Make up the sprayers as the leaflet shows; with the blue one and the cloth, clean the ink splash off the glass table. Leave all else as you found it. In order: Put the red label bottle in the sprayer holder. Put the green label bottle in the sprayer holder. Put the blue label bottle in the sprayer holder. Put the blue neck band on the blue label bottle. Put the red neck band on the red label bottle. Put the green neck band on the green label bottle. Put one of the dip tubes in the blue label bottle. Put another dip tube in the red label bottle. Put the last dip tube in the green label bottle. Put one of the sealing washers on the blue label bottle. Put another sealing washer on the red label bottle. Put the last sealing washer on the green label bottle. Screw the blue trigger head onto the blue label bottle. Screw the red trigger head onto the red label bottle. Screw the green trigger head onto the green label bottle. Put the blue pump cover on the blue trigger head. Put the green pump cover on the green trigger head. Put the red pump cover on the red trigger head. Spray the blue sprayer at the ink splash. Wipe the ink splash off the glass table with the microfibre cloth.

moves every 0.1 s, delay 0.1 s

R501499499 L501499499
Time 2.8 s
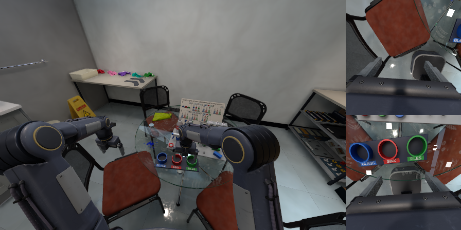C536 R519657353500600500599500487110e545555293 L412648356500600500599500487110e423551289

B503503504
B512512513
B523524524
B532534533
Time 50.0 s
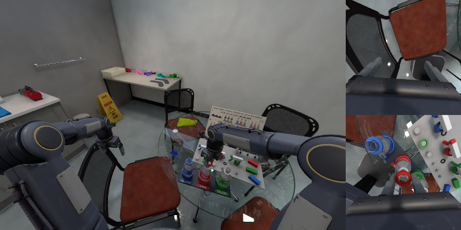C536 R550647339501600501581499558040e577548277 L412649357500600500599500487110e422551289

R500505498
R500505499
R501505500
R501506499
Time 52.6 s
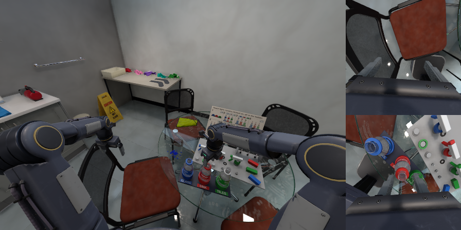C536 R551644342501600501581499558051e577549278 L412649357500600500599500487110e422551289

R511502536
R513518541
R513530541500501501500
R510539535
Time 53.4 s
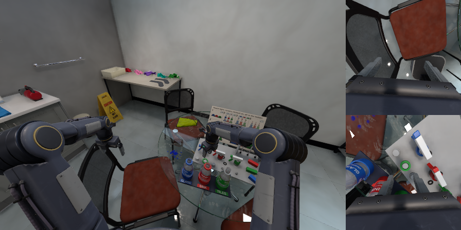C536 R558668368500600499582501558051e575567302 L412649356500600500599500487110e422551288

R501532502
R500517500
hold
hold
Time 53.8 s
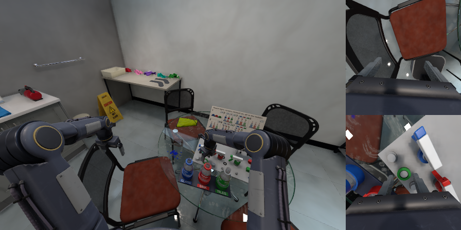C536 R558680369500600500582500558051e575574308 L412649356500600500599500487110e422551288

hold
R502508499
R503517498
R503519498
R501514499500499500500
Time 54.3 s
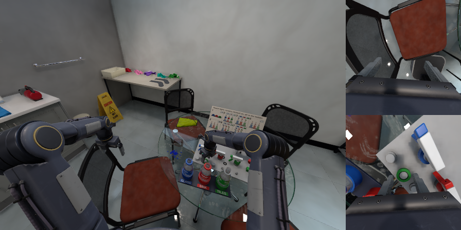C536 R559685369500600500582500558051e575577310 L412649356500600500599500487110e422551288

R500507499
hold
hold
R500499499500500500484
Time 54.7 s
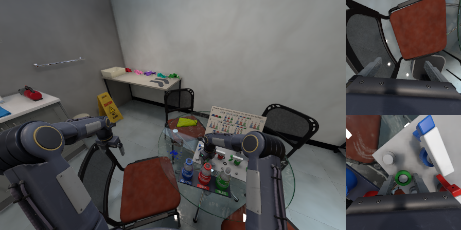C536 R559688369500600500581500558051e575578311 L412649356500600500599500487110e422551288

hold
hold
hold
hold
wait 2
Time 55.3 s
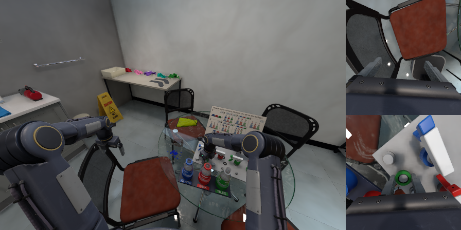C536 R559688369500600500581500558039e575578311 L412649356500600500599500487110e422551289

R500500499500500500494
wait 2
R501486499
R501471498
R503458492
R507452484
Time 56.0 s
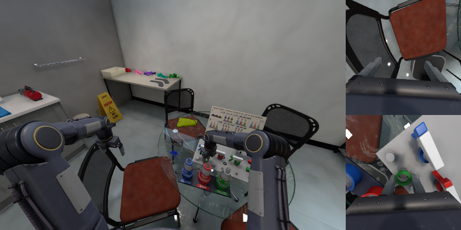C536 R559678367500600500581500558039e576572306 L412649356500600500599500487110e422551288

R512451475
R514456469
R516459464
R517463462
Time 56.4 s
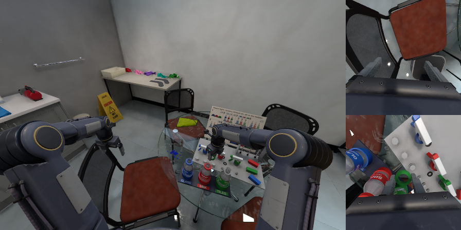C536 R565658355500600500581500558039e580558290 L412649356500600500599500487110e422551289

R518466460
R519469459
R518474461
R515483466
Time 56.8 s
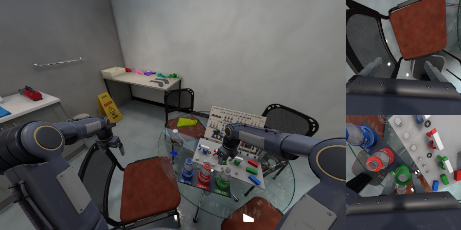C536 R572645339500600500581500558039e584548271 L412649357500600500599500487110e422551289

R511496476
R506506485
R503507493
hold
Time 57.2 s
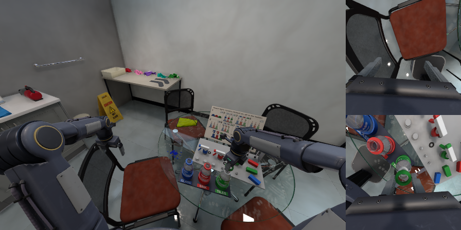C536 R575646332500600500581500558039e585547265 L412649357500600500599500487110e422551289

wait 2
R500501499
R500503499
R500505499
R500505499
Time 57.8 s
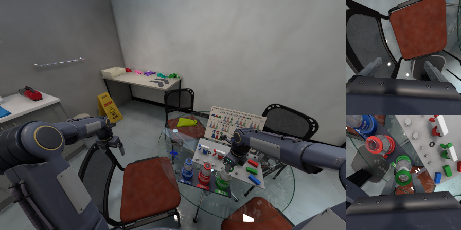C536 R575647332500600500581500558039e585547266 L412649357500600500599500487110e422551289

R500505499
R501505499
R501506499
R500506499
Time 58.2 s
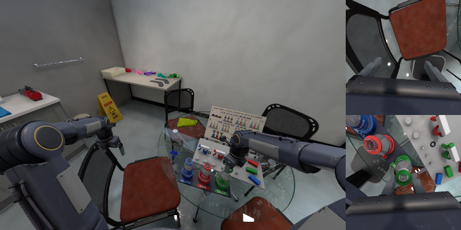C536 R575649332500600500581500558039e585547267 L412649357500600500599500487110e422551289

R500505499
R500505499
R500505499
R500505499
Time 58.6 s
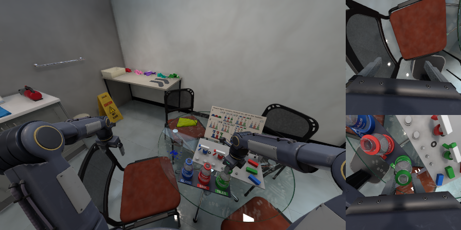C536 R575652332500600500581500558039e585548269 L412649357500600500599500487110e422551289

R500505499
R500506499
R500505499
R500503499
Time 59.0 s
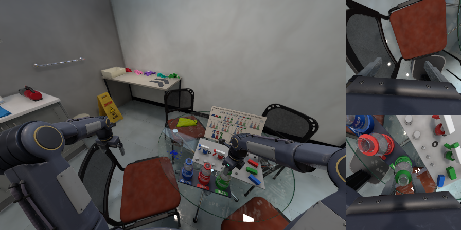C536 R575654332500600500581500558039e585548270 L412649357500600500599500487110e422551289

hold
hold
hold
R501499499500500500511
hold
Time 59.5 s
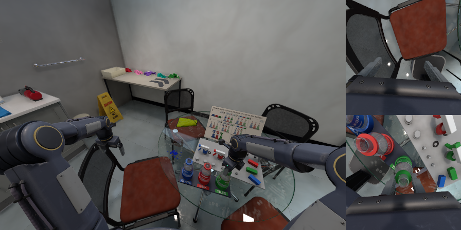C536 R575655332500600500581500558039e585549270 L412649357500600500599500487110e422551289

hold
hold
hold
R500500499
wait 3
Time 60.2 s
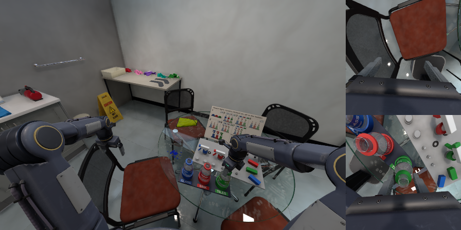C536 R575655332500600500581500558050e585549270 L412649357500600500599500487110e422551289

R500485499
R502472502501501500500
R513469513503507499500
R526476526505513498472
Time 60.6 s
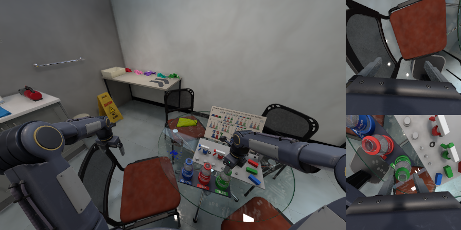C536 R578646335500600502584499555050e585547267 L412649357500600500599500487110e422551289

R536483535508519497500
R540487539510524497500
R541489539511526498500
R541490541512527499500
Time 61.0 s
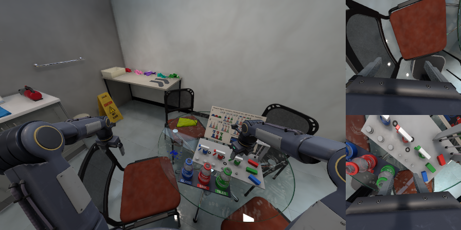C536 R594640351506599513597491524041e586549271 L412649357500600500599500487110e422551289

R541492541513526499500
R542493542514526500500
R541494541514525501500
R540495540514525502500
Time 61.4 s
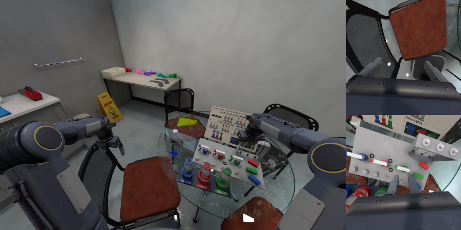C536 R609637367513596526599490489022e587553278 L412649357500600500599500487110e422551289

R539497539514523503500
R536500536513520503500
R529506528509513502500
R520510519504506501500
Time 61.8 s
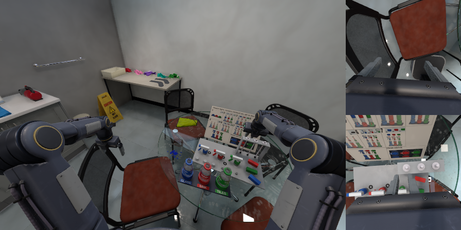C536 R626637384520590539590499456022e590562290 L412649356500600500599500487110e422551289

R510508509
R503503502501500500500
hold
hold
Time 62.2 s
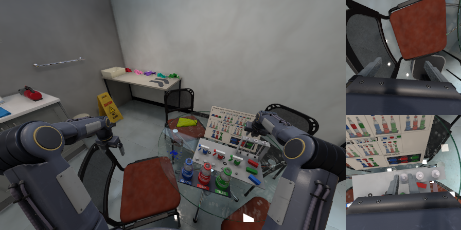C536 R629640386520590539589500455022e591565292 L412649356500600500599500487110e422551289

hold
hold
R500507500
R501513500499499500500
R501515500
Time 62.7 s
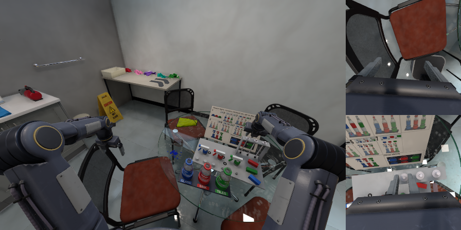C536 R629642387520590539589500455022e591566293 L412649356500600500599500487110e422551289

R500511500
R500506499
hold
hold
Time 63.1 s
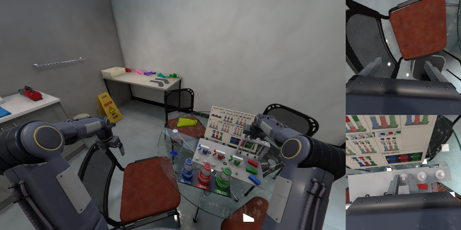C536 R629646387519590539590500456022e592568294 L412649356500600500599500487110e422551289

R499499499501500500485
hold
R500499499500500500500
hold
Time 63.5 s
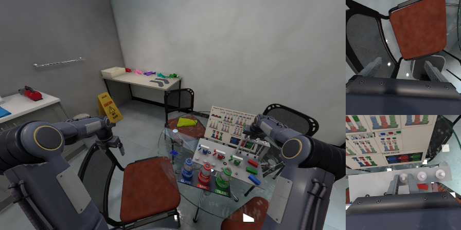C536 R629646387519590539590500456011e592567294 L412649356500600500599500487110e422551289

R500499499
hold
hold
R500499499500500500497
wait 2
R500486499
R500471499
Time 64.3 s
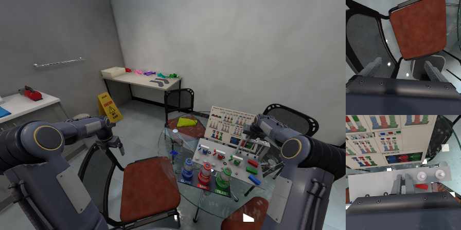C536 R629645387519590539590500456009e591567294 L412649356500600500599500487110e422551289

R500457499
R500450499
R500446499
R500445498
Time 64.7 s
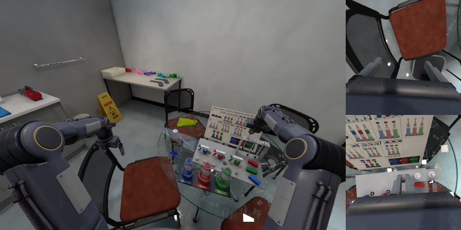C536 R629627387519590539590500456009e590563291 L412649356500600500599500487110e422551289

R499446499
R498448498
R486458493
R472468488
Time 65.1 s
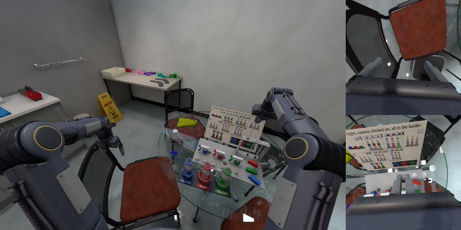C536 R628605386519590539590500456009e587561290 L412649356500600500599500487110e422551288

R461482484
R454491481
R449495480
R449497479
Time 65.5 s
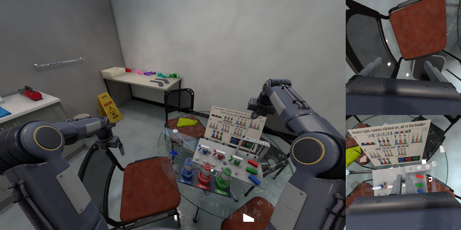C536 R611598380520590539590500456009e580550279 L412649356500600500599500487110e422551289

R450498480
R451499480e493489479
R450499480
R451499480
